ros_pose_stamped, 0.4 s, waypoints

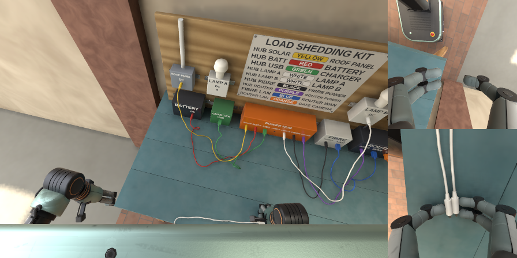R 190 -267 -1, 0 0 -100, 100 -3 0, 22, tips 0 -20 129, 12 19 130, -12 19 130. L 260 341 76, 0 0 -100, 0 100 0, 36, tips 0 27 129, 12 -26 130, -12 -26 130. Base. Head 0 58. Camera 118 2 817, 52 0 -85, 0 -100 0
right_pose: {position: {x: 0.1904, y: -0.2667, z: -0.0010}, orientation: {x: -0.719, y: -0.695, z: -0.002, w: 0.001}}
right_gripper: {position: 0.0215}
right_thumb: {thumb_x: 0.0000, thumb_y: -0.0199, thumb_z: 0.1292}
right_index: {index_x: 0.0115, index_y: 0.0188, index_z: 0.1303}
right_middle: {middle_x: -0.0115, middle_y: 0.0187, middle_z: 0.1302}
left_pose: {position: {x: 0.2605, y: 0.3412, z: 0.0765}, orientation: {x: 0.001, y: -1.000, z: 0.001, w: 0.001}}
left_gripper: {position: 0.0364}
left_thumb: {thumb_x: 0.0000, thumb_y: 0.0273, thumb_z: 0.1292}
left_index: {index_x: 0.0115, index_y: -0.0260, index_z: 0.1305}
left_middle: {middle_x: -0.0115, middle_y: -0.0263, middle_z: 0.1303}
base: {forward: 0.0000, left: 0.0000, turn_left: 0.000}
head: {pan: 0.001, tilt: 1.020}

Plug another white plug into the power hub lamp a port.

right_pose: {position: {x: 0.2014, y: -0.3092, z: -0.0007}, orientation: {x: -0.719, y: -0.695, z: -0.001, w: 0.000}}
right_gripper: {position: 0.0214}
right_thumb: {thumb_x: 0.0000, thumb_y: -0.0196, thumb_z: 0.1299}
right_index: {index_x: 0.0115, index_y: 0.0191, index_z: 0.1309}
right_middle: {middle_x: -0.0115, middle_y: 0.0185, middle_z: 0.1304}
left_pose: {position: {x: 0.2610, y: 0.3406, z: 0.0768}, orientation: {x: 0.001, y: -1.000, z: 0.000, w: 0.001}}
left_gripper: {position: 0.0365}
left_thumb: {thumb_x: 0.0000, thumb_y: 0.0272, thumb_z: 0.1292}
left_index: {index_x: 0.0115, index_y: -0.0261, index_z: 0.1304}
left_middle: {middle_x: -0.0115, middle_y: -0.0273, middle_z: 0.1303}
base: {forward: 0.0000, left: 0.0001, turn_left: 0.000}
head: {pan: -0.001, tilt: 1.018}
